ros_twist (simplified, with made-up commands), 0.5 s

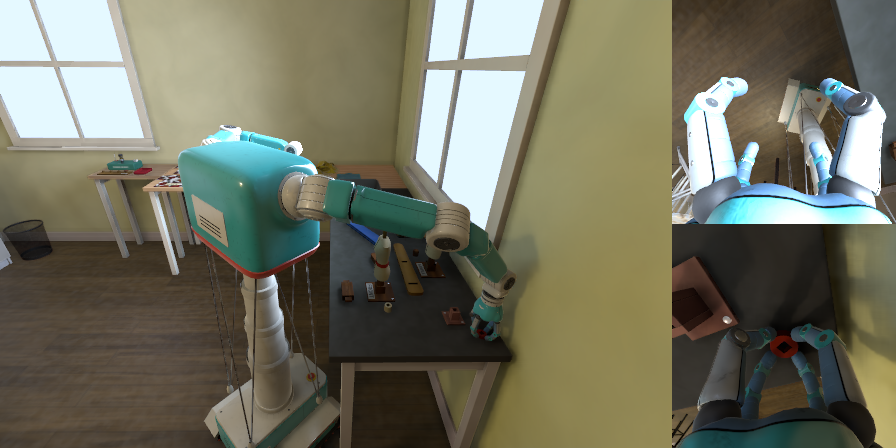R 397 -635 14, 0 0 -100, -35 -93 0, 30, tips 0 -21 124, 20 0 124, 0 22 124, -21 0 124. L 420 301 213, 1 1 -100, 85 -52 0, 99, tips 0 56 123, 57 0 123, 0 -56 123, -56 0 123. Base. Camera -435 -794 754, 64 62 -45, 70 -72 1

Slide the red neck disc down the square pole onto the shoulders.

right_twist: {linear: {x: -0.002, y: 0.003, z: 0.057}, angular: {x: 0.00, y: 0.00, z: 0.00}}
right_gripper: {position: 0.012}
right_thumb: {thumb_x: 0.000, thumb_y: 0.033, thumb_z: -0.017}
right_index: {index_x: -0.046, index_y: 0.000, index_z: -0.028}
right_middle: {middle_x: 0.000, middle_y: -0.047, middle_z: -0.026}
right_ring: {ring_x: 0.047, ring_y: 0.000, ring_z: -0.025}
left_twist: {linear: {x: 0.000, y: 0.000, z: 0.000}, angular: {x: 0.00, y: 0.00, z: 0.00}}
left_gripper: {position: 0.099}
left_thumb: {thumb_x: 0.000, thumb_y: 0.000, thumb_z: 0.000}
left_index: {index_x: 0.000, index_y: 0.000, index_z: 0.000}
left_middle: {middle_x: 0.000, middle_y: 0.000, middle_z: 0.000}
left_ring: {ring_x: 0.000, ring_y: 0.000, ring_z: 0.000}
cmd_vel: {linear: {x: 0.000, y: 0.000}, angular: {z: 0.000}}
